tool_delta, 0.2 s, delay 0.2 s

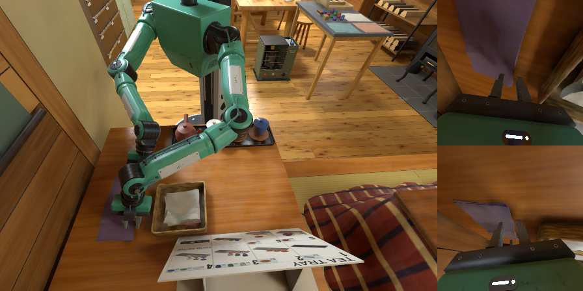R -289 693 396, -18 79 -58, 97 26 5, 28. L -281 694 232, -22 93 -30, 97 25 6, 28. Base. Camera 725, 2 76 65, 100 -2 0

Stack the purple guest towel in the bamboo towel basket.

R497495486498501501500 L497493483495502499500 B500500500
